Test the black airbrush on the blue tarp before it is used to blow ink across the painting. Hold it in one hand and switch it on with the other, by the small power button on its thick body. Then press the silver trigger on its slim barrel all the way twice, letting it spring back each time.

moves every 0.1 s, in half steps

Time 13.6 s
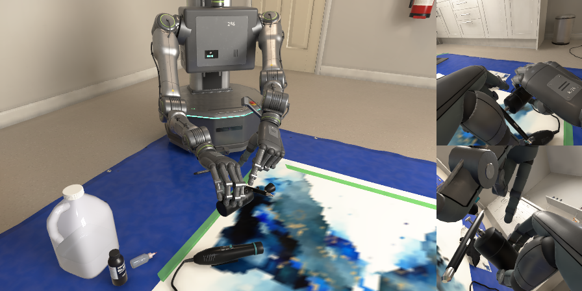C528 R511629415515573434550436441040t517526648i525584649m505584649r485582644l467581630e455611542 L524619437454586478481514597079t518513647i525376648m507456582r489459575l478462576e558585558

L499500502l500498496
Ll500497496
Ll500497496
Rt501538487m500488496r501495499
L498504499
L495512497r499500500
L491520495
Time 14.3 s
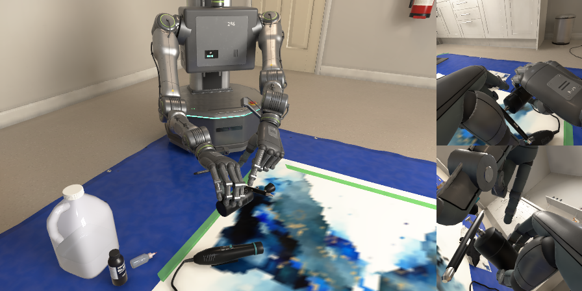C528 R511629415515573434550436441040t518526648i525584649m505584649r485582644l467581630e455611542 L523619437454586478481514597079t518513647i525376648m507456582r489459575l476458570e558584558

L489526495
L490528501
L492528505
L493526507
L495524509
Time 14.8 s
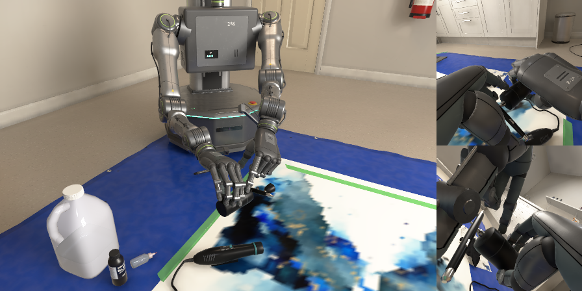C528 R511629415515573434550436441040t517526648i525583649m505584649r485582644l467581630e455611542 L521625437454586478481514597079t518513647i525375648m507456582r489459575l476458570e557584558

L495520509
Rt503539486i499480494r501495499 L496516507
hold
hold
hold
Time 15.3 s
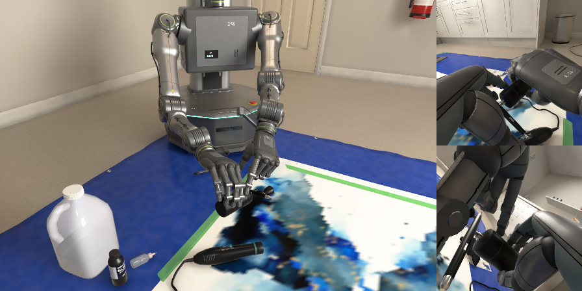C528 R511630415515573434550437441040t516525648i525582649m505584649r486582644l467581630e455611542 L521627437454586477480515597080t518513647i525373648m507456582r489459575l476458570e556586559

Rt505540487i499482495r500496500 L504488498
L508474495
L512466496
Rt505540486r500495499 L514470504502500504500
L521486520499492521500
